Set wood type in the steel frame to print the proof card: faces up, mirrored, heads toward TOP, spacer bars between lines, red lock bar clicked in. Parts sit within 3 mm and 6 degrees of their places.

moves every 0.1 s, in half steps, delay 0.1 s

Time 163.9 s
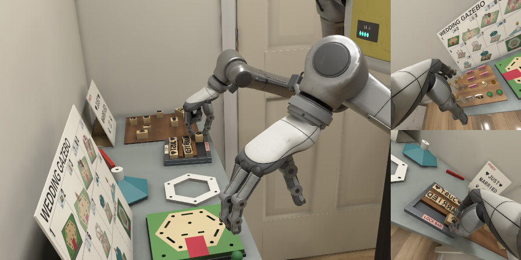C523 R495638563500600502400500497009t516533634i516568635m507548568r489547560e602614574 L519596392500600500591500540104t509510633i525388635m506387635r489387631e609582358

R502508506t500508498i501491498
Rt500503499i500497499
Rt500499500i500501500
hold
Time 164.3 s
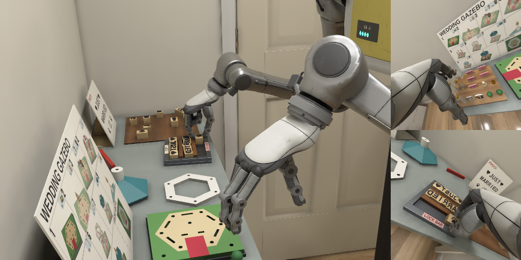C523 R495640564500600502400500497010t516532634i516569636m507548568r489547560e603614574 L519596392500600500591500540104t509510633i525388635m506387635r489387631e609582358

Ri500501500
Rt500499500i500501500
Rt500497500i500503500
Rt499496500i500505500
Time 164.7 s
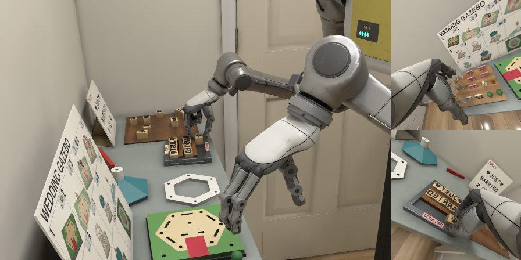C523 R495640564500600502400500497012t515531634i516571636m507548568r489547560e603614574 L519596392500600500591500540104t509510633i525388635m506387635r489387631e609582358

Ri500504500
Ri500501500m500500501
hold
Rr500499501
Rm500499505r500498505
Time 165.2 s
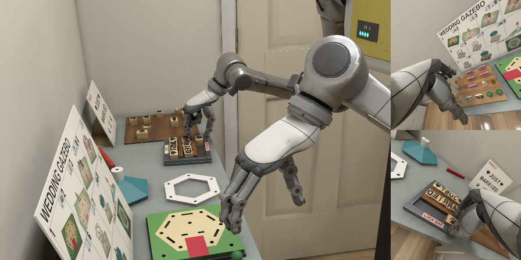C523 R495640564500600502400500497018t515528634i516574636m507548569r489547560e603614574 L519596392500600500591500540104t509510633i525388635m506387635r489387631e609582358

Rm500498508r500499506
Rm500499508r500499506
R502496500m500499504r500499505
R502482500m500500502r500499504
